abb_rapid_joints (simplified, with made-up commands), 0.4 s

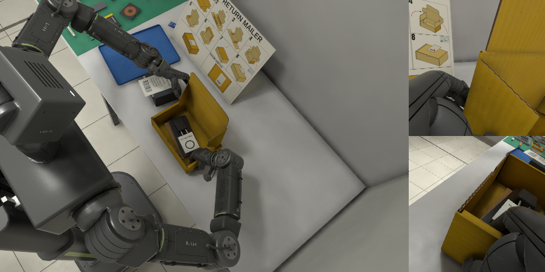R joints 40 38 -69 87 90 -65 -53, 393 -111 772, -27 -6 -96, -2 100 -6, 4, tips 14 32 103, 16 48 104, 4 48 103, -10 48 102, -23 48 92. L joints 72 53 -110 97 10 10 124, 495 96 897, -19 -80 -57, -97 24 -1, 34, tips 13 -20 103, 17 -66 105, 4 -68 104, -11 -70 103, -23 -72 92. Torso joints 761. Base. Camera 121 -323 1934, 30 23 -93, 79 -60 11
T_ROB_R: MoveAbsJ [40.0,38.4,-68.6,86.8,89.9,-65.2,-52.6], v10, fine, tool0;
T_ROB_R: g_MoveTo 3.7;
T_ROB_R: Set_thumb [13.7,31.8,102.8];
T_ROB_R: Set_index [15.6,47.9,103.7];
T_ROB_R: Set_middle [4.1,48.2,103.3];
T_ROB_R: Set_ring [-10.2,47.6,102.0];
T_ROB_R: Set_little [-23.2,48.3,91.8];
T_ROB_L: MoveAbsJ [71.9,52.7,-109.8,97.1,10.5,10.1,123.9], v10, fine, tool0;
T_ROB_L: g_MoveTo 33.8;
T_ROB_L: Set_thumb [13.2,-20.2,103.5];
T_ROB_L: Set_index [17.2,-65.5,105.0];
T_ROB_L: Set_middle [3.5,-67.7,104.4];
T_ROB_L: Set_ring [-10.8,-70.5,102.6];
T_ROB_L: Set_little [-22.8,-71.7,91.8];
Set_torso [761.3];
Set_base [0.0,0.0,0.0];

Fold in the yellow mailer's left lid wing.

T_ROB_R: MoveAbsJ [39.6,37.8,-68.8,85.3,90.0,-64.9,-53.3], v20, fine, tool0;
T_ROB_R: g_MoveTo 0.0;
T_ROB_R: Set_thumb [16.8,57.2,89.7];
T_ROB_R: Set_index [16.3,34.6,98.1];
T_ROB_R: Set_middle [3.3,43.8,101.2];
T_ROB_R: Set_ring [-9.8,43.5,100.5];
T_ROB_R: Set_little [-23.1,48.7,91.8];
T_ROB_L: MoveAbsJ [66.5,52.2,-103.7,98.7,11.9,4.4,122.2], v80, fine, tool0;
T_ROB_L: g_MoveTo 39.0;
T_ROB_L: Set_thumb [12.1,-12.1,104.5];
T_ROB_L: Set_index [18.1,-63.4,105.0];
T_ROB_L: Set_middle [3.5,-63.8,104.9];
T_ROB_L: Set_ring [-10.8,-64.5,102.6];
T_ROB_L: Set_little [-22.8,-66.1,91.6];
Set_torso [760.5];
Set_base [0.1,0.0,0.0];
